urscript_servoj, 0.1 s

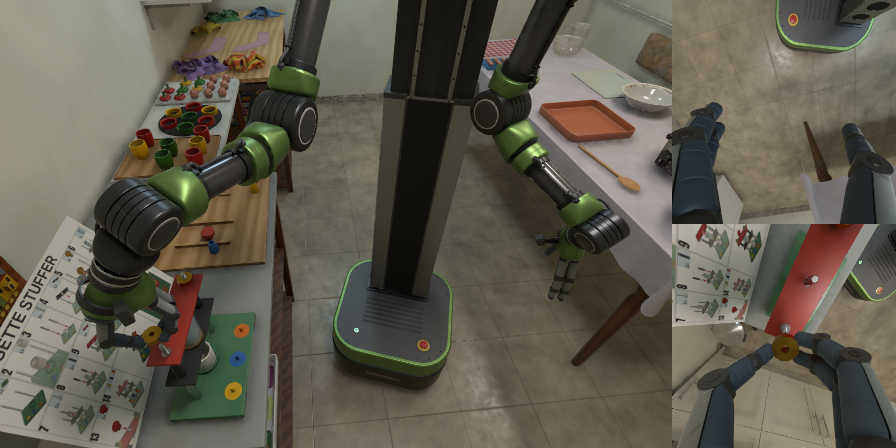R joints 10 31 73 -21 -70 -148, 693 -365 279, -1 -1 -100, -75 66 1, 19, tips 0 -18 145, 12 19 146, -12 16 146. L joints 47 -18 90 -28 -100 -45, 171 390 24, 0 0 -100, -100 0 0, 126, tips 0 75 145, 12 -74 147, -12 -74 147. Torso joints 816. Base. Camera 896 3 809, -68 -19 -70, -26 97 -2
servoj([0.1694, 0.5462, 1.2719, -0.3733, -1.2298, -2.5761]) # right
rq_move(217) # right
set_thumb([0.000, -0.018, 0.145]) # right
set_index([0.012, 0.019, 0.146]) # right
set_middle([-0.012, 0.016, 0.146]) # right
servoj([0.8182, -0.3164, 1.5715, -0.4926, -1.7518, -0.7810]) # left
rq_move(0) # left
set_thumb([0.000, 0.075, 0.145]) # left
set_index([0.012, -0.074, 0.147]) # left
set_middle([-0.012, -0.074, 0.147]) # left
set_torso([0.816])
set_base([0.000, 0.000, 0.0000])

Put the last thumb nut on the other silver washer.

servoj([0.1750, 0.5393, 1.2359, -0.3658, -1.1872, -2.5615]) # right
rq_move(247) # right
set_thumb([0.000, -0.004, 0.139]) # right
set_index([0.012, 0.006, 0.141]) # right
set_middle([-0.012, 0.006, 0.142]) # right
set_base([0.000, 0.000, 0.0002])
